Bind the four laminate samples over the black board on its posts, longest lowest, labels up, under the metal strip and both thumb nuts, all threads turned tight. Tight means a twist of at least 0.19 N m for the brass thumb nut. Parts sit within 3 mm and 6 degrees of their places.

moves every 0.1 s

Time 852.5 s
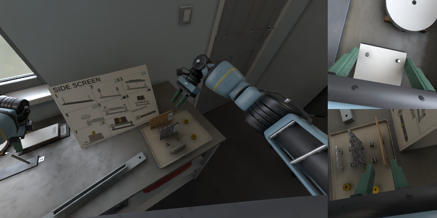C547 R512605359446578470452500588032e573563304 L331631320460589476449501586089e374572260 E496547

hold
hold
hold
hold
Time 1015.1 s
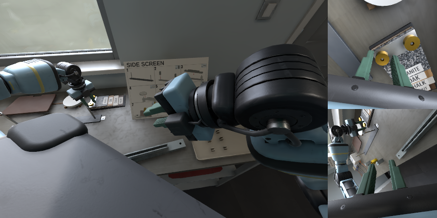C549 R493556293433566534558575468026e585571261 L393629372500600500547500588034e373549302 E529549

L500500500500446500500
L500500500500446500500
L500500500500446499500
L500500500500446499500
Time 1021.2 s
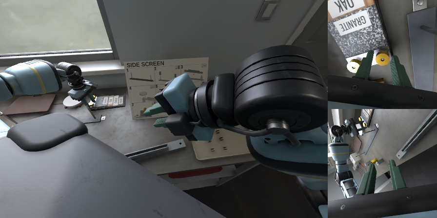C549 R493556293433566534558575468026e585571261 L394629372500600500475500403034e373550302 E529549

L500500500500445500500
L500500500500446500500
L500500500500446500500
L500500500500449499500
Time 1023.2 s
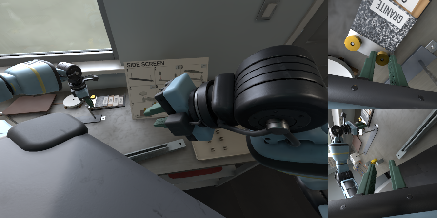C549 R493556293433566534558575468026e585571261 L394629372500600500549500413024e373551301 E529549

hold
L500500500500500500500
L500500500500503500500
L500500500500513500500
L500500500500520500500
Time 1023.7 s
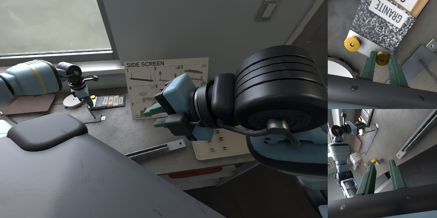C549 R493556293433566534558575468026e585571261 L394629372500600500543500410024e373551301 E529549

L500500500500514500500
hold
hold
L500500500500506500500
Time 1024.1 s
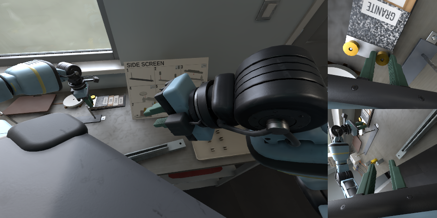C549 R493556293433566534558575468026e585571261 L394629372500600500532500405024e373551301 E529549

L500500500500509500500
L500500500500507500500
hold
hold
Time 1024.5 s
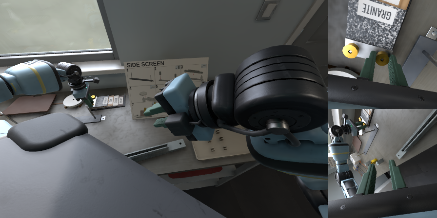C549 R493556293433566534558575468026e585571261 L394629372500600500524500403024e373551301 E529549

L500500500500500500515
hold
hold
hold
L500499500
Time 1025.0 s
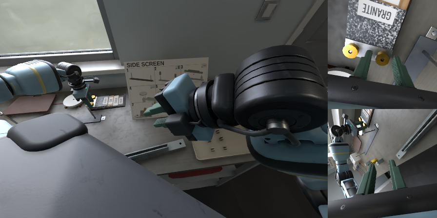C549 R493556293433566534558575468026e585571261 L394629372500600500524500403039e373551301 E529549

L500493500
L500486500500500501500
L500479501502500503500
L502474503505500506500
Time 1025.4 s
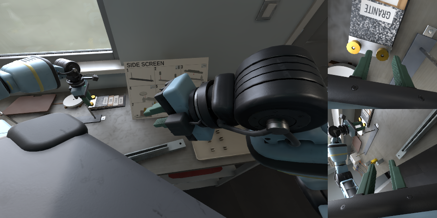C549 R493556293433566534558575468026e585571261 L394624372498600501524502403039e372549300 E529549

L508470507510500511500
L513467508514500515500
L510466500518500513500
L502468489519501509500
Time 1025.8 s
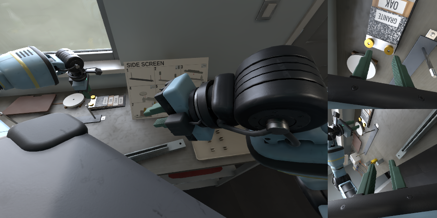C549 R493556293433566534558575468026e585571260 L398610374480596521521526406039e370544297 E529549

L495479484515502504500
L493489486511501500500
L496496493
L499500498501500499500
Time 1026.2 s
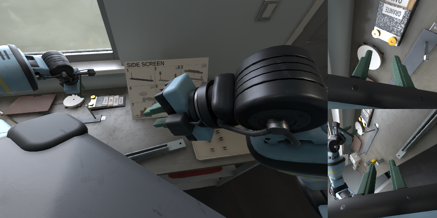C549 R493556293433566534558575468026e585571261 L396603369478590538519542411039e365534288 E529549

L500501500
hold
hold
hold
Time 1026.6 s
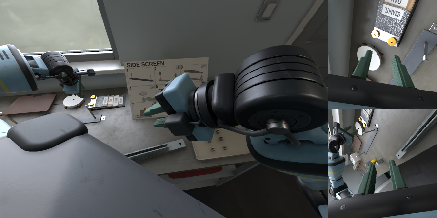C549 R493556293433566534558575468026e585571261 L396603368478590538519542411039e365534287 E529549

hold
hold
hold
hold
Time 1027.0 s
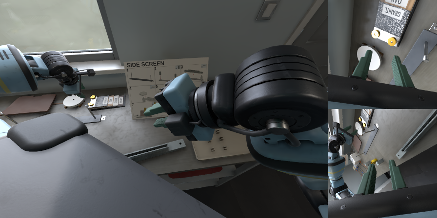C549 R493556293433566534558575468026e585571261 L396603368478590538519542411039e365534287 E529549

done
